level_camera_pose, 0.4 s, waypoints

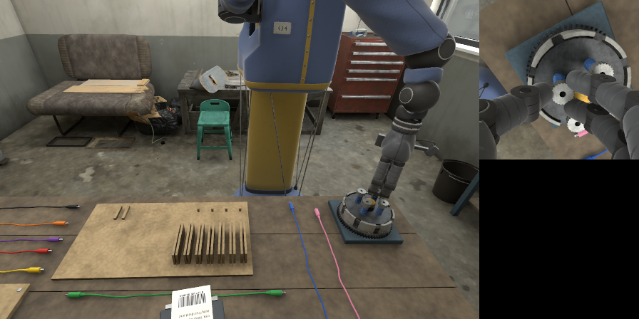R 402 459 534, -5 100 -7, -50 -9 -86, 11, tips 0 -17 177, 15 16 178, -15 16 178. Base. Camera 579, 1 57 82, 100 -1 0
R601615383495600493450491414011t500500500i500500500m500500500 B500500500

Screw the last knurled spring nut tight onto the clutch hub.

R601615383492600499403492478000t500507498i500496499m500494498
